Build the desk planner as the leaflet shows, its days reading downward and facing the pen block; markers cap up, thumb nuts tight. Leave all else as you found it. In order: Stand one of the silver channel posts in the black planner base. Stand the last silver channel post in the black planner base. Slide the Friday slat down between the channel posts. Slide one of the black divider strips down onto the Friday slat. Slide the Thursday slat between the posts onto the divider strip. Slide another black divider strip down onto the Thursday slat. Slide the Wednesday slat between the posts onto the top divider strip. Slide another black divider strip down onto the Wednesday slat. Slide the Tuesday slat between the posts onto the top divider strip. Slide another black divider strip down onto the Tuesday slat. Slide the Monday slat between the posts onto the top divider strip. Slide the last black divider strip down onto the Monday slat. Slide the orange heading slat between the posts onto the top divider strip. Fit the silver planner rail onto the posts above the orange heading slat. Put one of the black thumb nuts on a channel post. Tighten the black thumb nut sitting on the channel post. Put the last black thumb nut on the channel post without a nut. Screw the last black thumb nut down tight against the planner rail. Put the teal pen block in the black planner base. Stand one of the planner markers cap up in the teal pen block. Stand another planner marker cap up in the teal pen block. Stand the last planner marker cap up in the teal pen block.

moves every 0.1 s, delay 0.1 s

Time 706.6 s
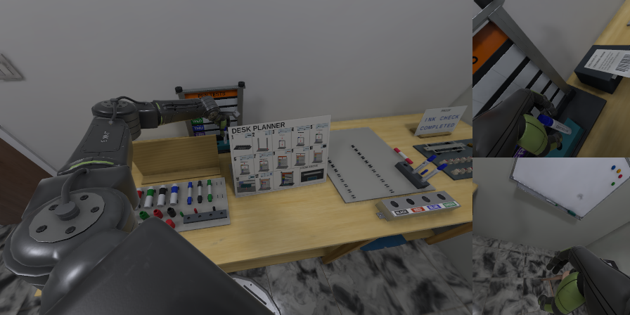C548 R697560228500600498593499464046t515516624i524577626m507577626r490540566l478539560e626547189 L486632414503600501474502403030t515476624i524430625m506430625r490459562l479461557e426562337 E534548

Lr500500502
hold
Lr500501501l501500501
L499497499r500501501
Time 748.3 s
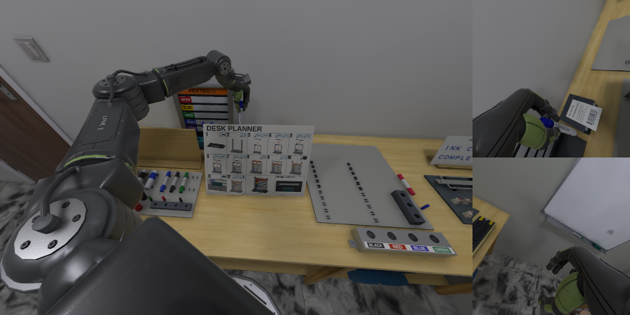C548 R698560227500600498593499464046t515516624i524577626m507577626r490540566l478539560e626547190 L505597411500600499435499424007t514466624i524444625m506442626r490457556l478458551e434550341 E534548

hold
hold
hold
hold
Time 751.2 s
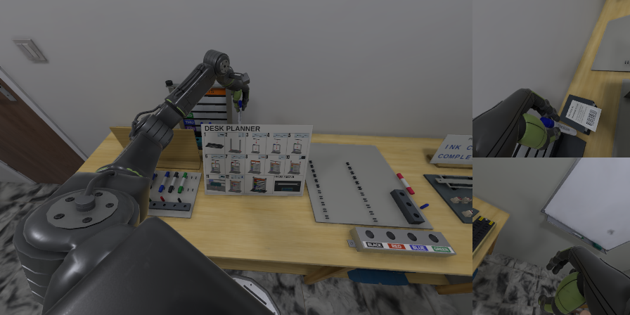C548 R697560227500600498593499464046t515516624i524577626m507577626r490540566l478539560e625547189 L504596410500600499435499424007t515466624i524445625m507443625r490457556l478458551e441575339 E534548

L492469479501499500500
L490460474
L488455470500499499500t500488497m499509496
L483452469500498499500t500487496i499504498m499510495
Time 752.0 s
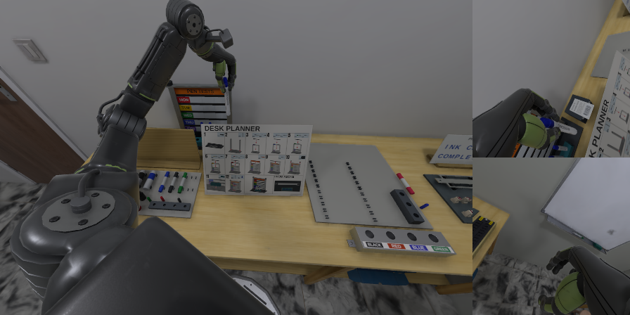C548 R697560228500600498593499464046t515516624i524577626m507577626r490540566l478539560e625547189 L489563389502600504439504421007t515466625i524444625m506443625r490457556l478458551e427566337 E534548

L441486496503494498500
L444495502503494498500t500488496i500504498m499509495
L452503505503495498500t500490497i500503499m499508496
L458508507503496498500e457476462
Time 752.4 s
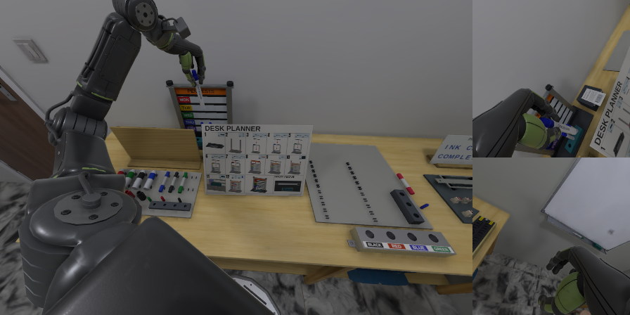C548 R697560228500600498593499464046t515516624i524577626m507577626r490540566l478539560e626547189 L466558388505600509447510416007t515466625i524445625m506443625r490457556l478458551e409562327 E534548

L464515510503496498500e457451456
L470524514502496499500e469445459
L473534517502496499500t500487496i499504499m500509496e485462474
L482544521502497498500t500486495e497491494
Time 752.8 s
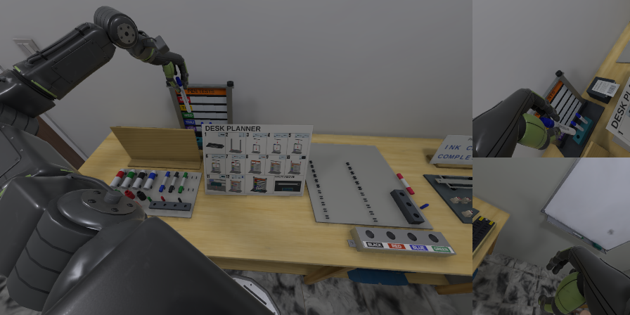C548 R697560228500600498593499464046t515516624i524577626m507577626r490540566l478539560e626547190 L451567394506599512453514413007t515466625i524445625m506443625r490457556l478458551e392544310 E534548

L491552525m500510495e503511507
L497555526501499499500
L499555525i499505498
L500554523501499500500
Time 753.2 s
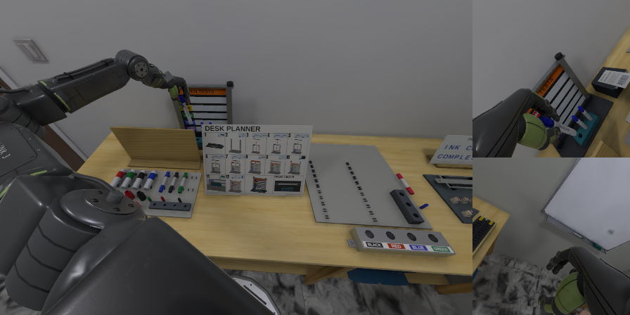C548 R697560228500600498593499464046t515516624i524577626m507577626r490540566l478539560e626547190 L448590405508599514455516412007t515465624i524445625m506443625r490457556l478458551e393546311 E534548

L500551522
L500547520
L500540517501499500500
L500528513
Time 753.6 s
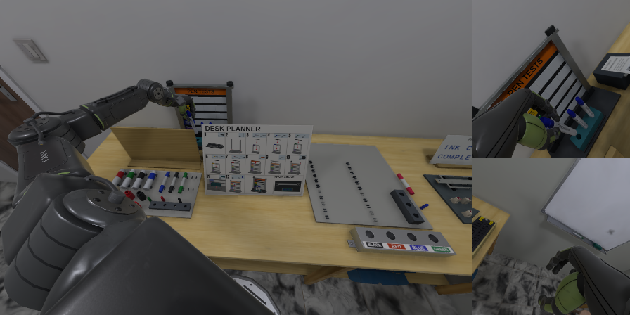C548 R697560228500600498593499464046t515516624i524577626m507577626r490540566l478539560e626547189 L448612414508599514456516412006t515465624i525445625m506443625r490457556l478458551e399562318 E534548

L500517508t500487496i499503499
L500507503t499491497i499501499m499508496
hold
hold
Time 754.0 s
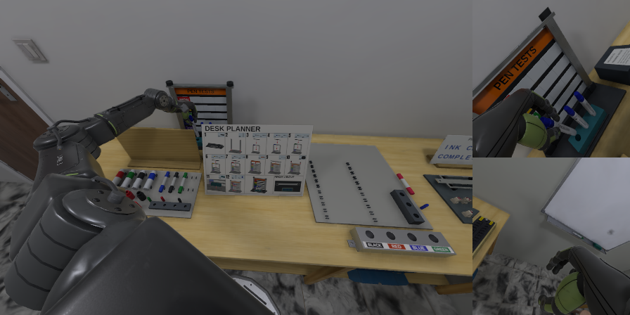C548 R697560228500600498593499464046t515516624i524577626m507577626r490540566l478539560e626547189 L448619418508599515456517412007t515466624i524444625m506443625r490457556l478458551e403569320 E534548

Lt499490497i499503499
hold
Lt499489497
L498501497502500499500m500508496
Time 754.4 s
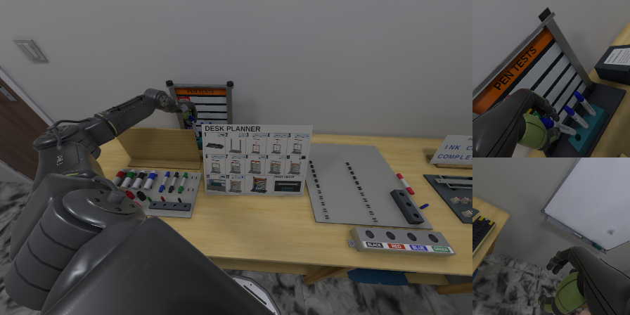C548 R697560228500600498593499464046t515516624i524577626m507577626r490540566l478539560e626547189 L448619418508599515456517412007t515466624i524444625m505443625r490457556l478458551e403569320 E534548

L496504494505500498500
L494506491506501497500t500488497m500509496
L494507490507501496500
L495506492506501496500
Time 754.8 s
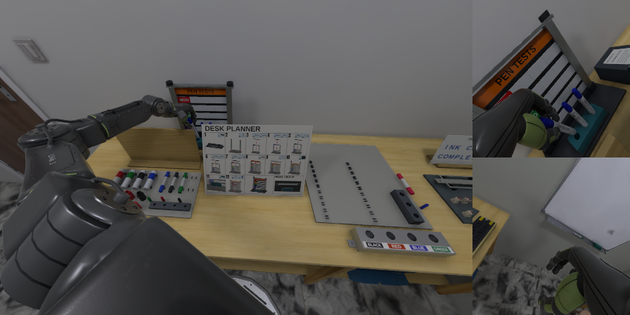C548 R697560228500600498593499464046t515516624i524577626m507577626r490540566l478539560e626547189 L446621416511597522456525413007t515466625i524444625m506443625r490457556l478458551e399566318 E534548

L496506494504500497500t499488496i499504499
L498505496
L499504497t499487496m500510495
L498502496
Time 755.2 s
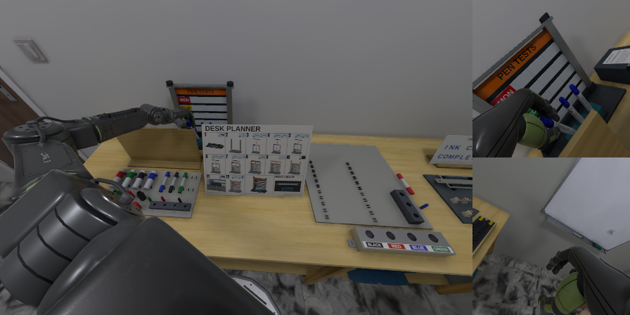C548 R697560228500600498593499464046t515516624i524577626m507577626r490540566l478539560e626547190 L445624414514595527457531415007t515465625i524445625m506443625r490457556l478458551e397563315 E534548

L498501495
L499499497499501501500
L500498501497501502500
L501498504495500503500
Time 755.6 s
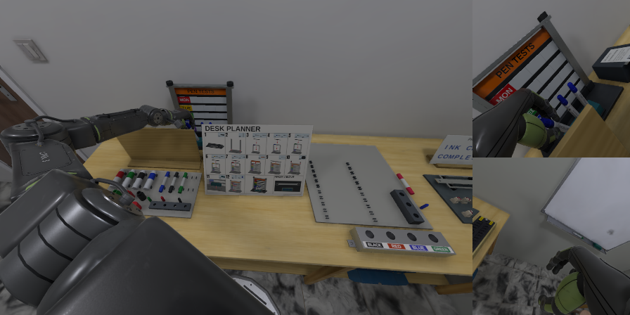C548 R697560228500600498593499464046t515516624i524577626m507577626r490540566l478539560e626547190 L445625413513596526456529415007t515466625i524445625m506443625r490457556l478458551e396562315 E534548

L503499506493500503500
L503498507493500503500
L503499506493500504500
L503499506493500504500
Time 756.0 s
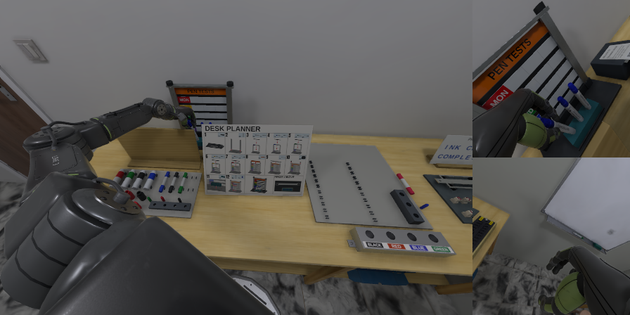C548 R697560228500600498593499464046t515516624i524577626m507577626r490540566l478539560e626547189 L446624415509598516455518412007t514466625i524445625m506443625r490457556l478458551e400568318 E534548

L504499507493500504500
L503499507494499504500
L503500506494500503500
L503502506495500503500t500486495
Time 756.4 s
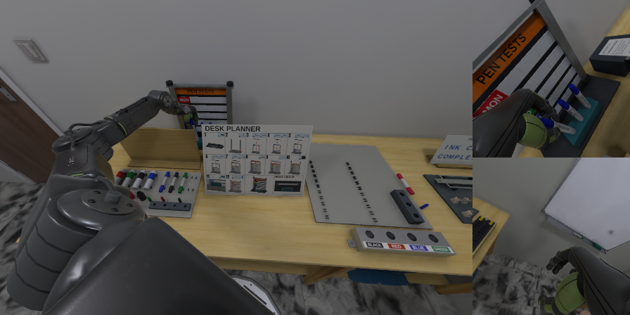C548 R697560228500600498593499464046t515516624i524577626m507577626r490540566l478539560e626547189 L447625418503600506455507411007t514466625i524445625m506443625r490457556l478458551e407573323 E534548

L504503505495500503500
L503501503
hold
L499499499500500500500
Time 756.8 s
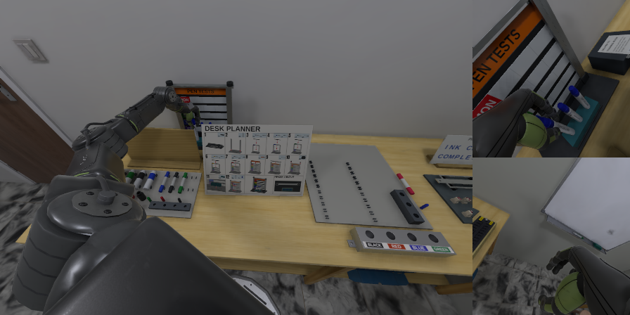C548 R697560228500600498593499464046t515516624i524577626m507577626r490540566l478539560e626547189 L449626420500600500455500411007t515465624i524445625m506443625r490457556l478458551e414575327 E534548

hold
hold
L499503500
L499509500
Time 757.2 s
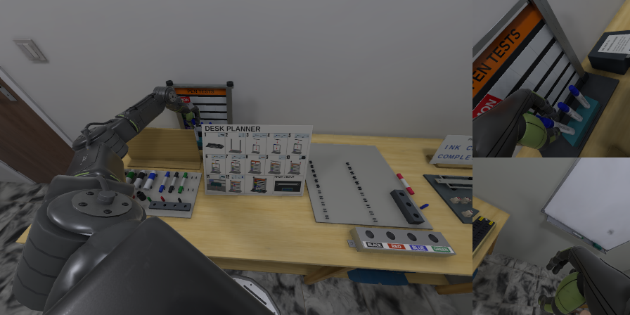C548 R697560228500600498593499464046t515516624i524577626m507577626r490540566l478539560e626547189 L449626420500600500454500411007t515466624i524445625m506443625r490457556l478458551e414575327 E534548

L500511499
L500508499
L499504499
L499501499
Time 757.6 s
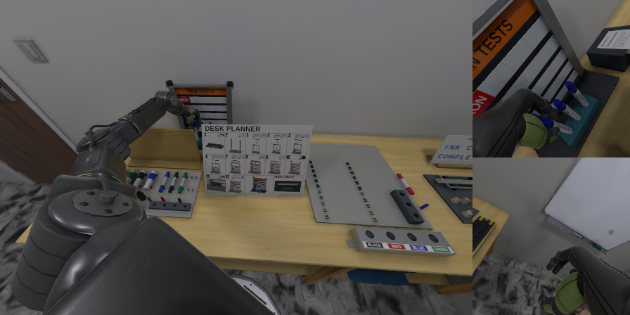C548 R697560228500600498593499464046t515516624i524577626m507577626r490540566l478539560e626547189 L449631420500600500455500411007t515465624i524445625m506443625r490457556l478458551e415577327 E534548

hold
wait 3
L500500498
hold
L499500499
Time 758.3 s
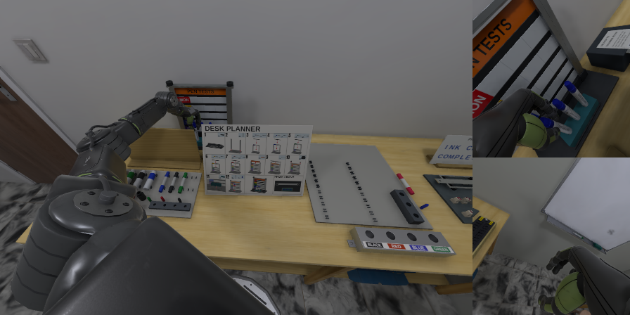C548 R697560228500600498593499464046t515516624i524577626m507577626r490540566l478539560e626547189 L449631420500600500454500411007t515466624i524445625m506443625r490457556l478458551e415577327 E534548

hold
L499500499499500500500
Rt500498500i500502500m500502500 Lt500487496i499503499
Rt500492500i500508500m500508500 Lt500494499i500501500m500505498
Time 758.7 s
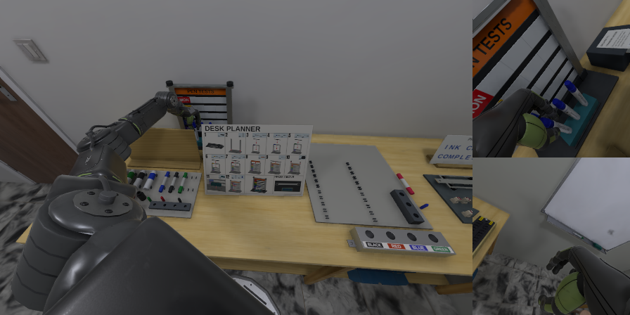C548 R697560228500600498593499464046t515516624i524577626m507577626r490540566l478539560e626547189 L449631420500600499455499411007t515466624i524445625m506443625r490457556l478458551e415577328 E534548

Lt500501500i500499500m500499500
Lt500502500i500497500m500497500
Lt500504500i500495500m500495500
Lt500512500i501485500m500487500r500501502l500501501
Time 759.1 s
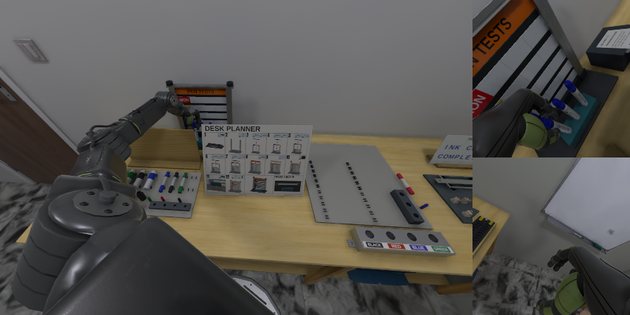C548 R697560228500600498593499464061t515509624i524585626m507585625r490540566l478539560e626547189 L449631420500600499455499411011t515468625i524443625m506440625r490457556l478458551e415577328 E534548

Lt500523500i500475500m500476500r500500504l501502505
Lt500521500i500477500m500478500r500501504l500502504
Li499486500m500487500r500503504l501502504
Lr500503504l501502503
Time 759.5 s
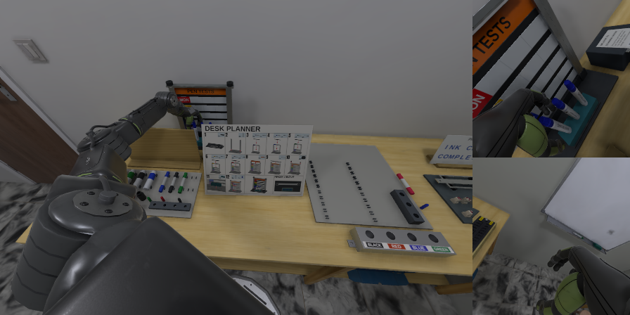C548 R697560228500600498593499464062t515509624i524585626m507585625r490540566l478539560e626547189 L449631420500600499455499411057t515489625i524418625m506417626r490458560l478460555e415577327 E534548

Lr500501505l501501503
hold
Lt500499500r500500502l500500501
Lr500500501l500500501
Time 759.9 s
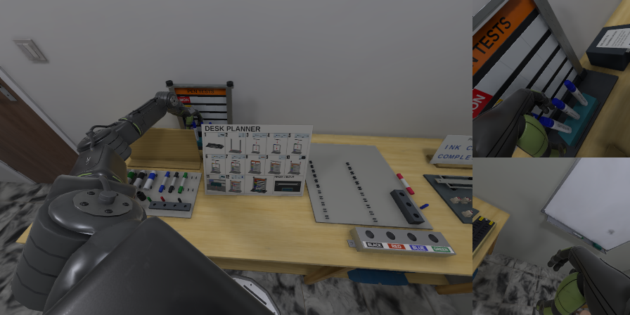C548 R697560228500600498593499464062t515509624i524585626m507585625r490540566l478539560e626547189 L449631420500600499455499411062t515492625i524415626m506415626r490460565l479461558e415577327 E534548

hold
Ll500499501
hold
L500493499
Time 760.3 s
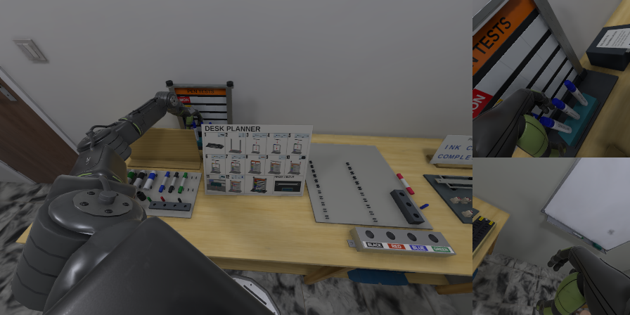C548 R697560228500600498593499464062t515509624i524585626m507585625r490540566l478539560e626547189 L449631420500600499455499411061t515492625i524415626m506415626r490460566l479461559e415577327 E534548

L500485499
L499477500
L499471499
L500466499
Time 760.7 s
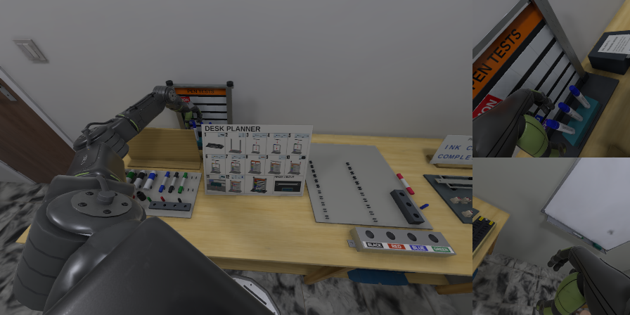C548 R697560228500600498593499464062t515509624i524585626m507585625r490540566l478539560e626547189 L449624420500600499455499411061t515492625i524415626m506415626r490460566l479461559e414575328 E534548

L500463499
L503458495
L506451490
L508445486
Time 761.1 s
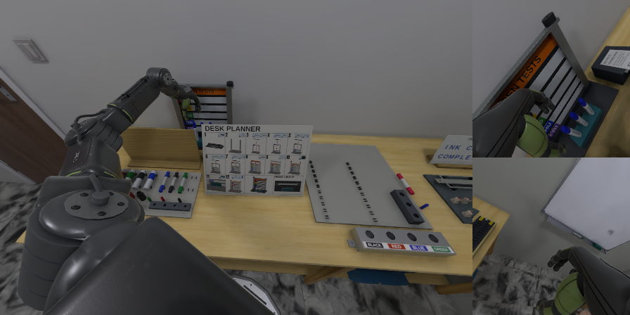C548 R697560228500600498593499464062t515509624i524585626m507585625r490540566l478539560e626547189 L450607419500600499454499411061t515492625i524415626m506415626r490460566l479461559e412570328 E534548

L510443484
L511442482
L512443482
L511447484
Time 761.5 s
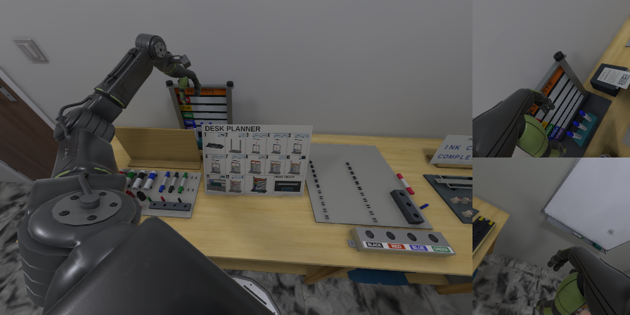C548 R697560228500600498593499464062t515509624i524585626m507585625r490540566l478539560e626547189 L454582412500600499454500411061t515492625i524415626m506415626r490460566l479461559e411563328 E534548

L510453485
L507464488500500500500
L505474492
L502485495
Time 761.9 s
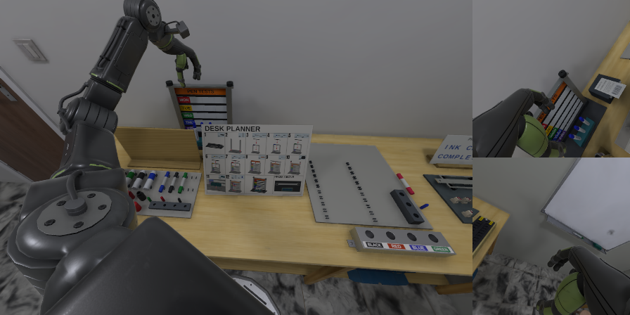C548 R697560228500600498593499464062t515509624i524585626m507585625r490540566l478539560e626547189 L458564406500600500455500411061t515492625i524415626m506415626r490460566l479461559e414559332 E534548

hold
L499499499
hold
hold
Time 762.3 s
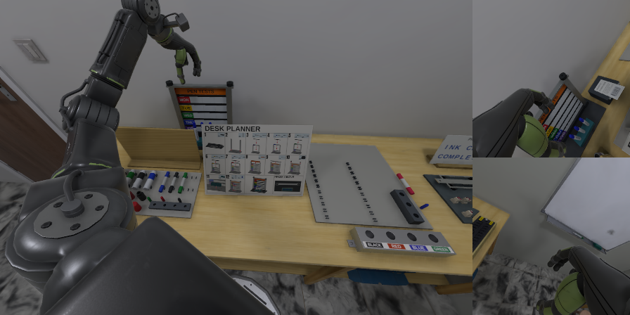C548 R697560228500600498593499464062t515509624i524585626m507585625r490540566l478539560e626547189 L459562406500600499454500411061t515492625i524415626m506415626r490460566l479461559e416558332 E534548

hold
hold
hold
hold
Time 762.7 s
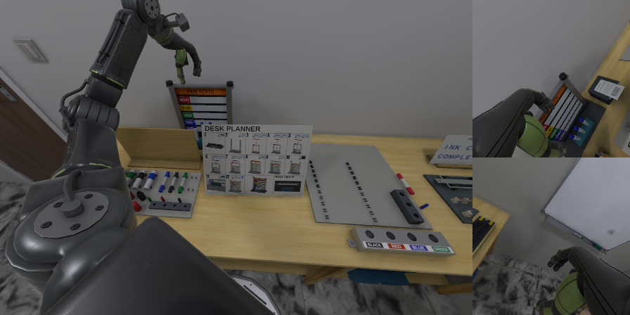C548 R697560228500600498593499464062t515509624i524585626m507585625r490540566l478539560e626547189 L459562406500600499454499411061t515492625i524415626m506415626r490460566l479461559e416558332 E534548

hold
hold
hold
hold
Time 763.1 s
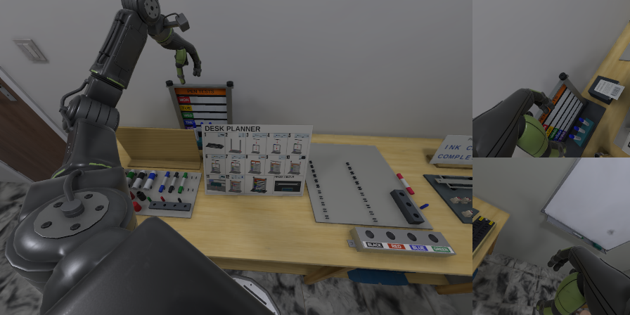C548 R697560228500600498593499464062t515509624i524585626m507585625r490540566l478539560e626547189 L459562406500600499454499411061t515492625i524415626m506415626r490460566l479461559e416558332 E534548

done
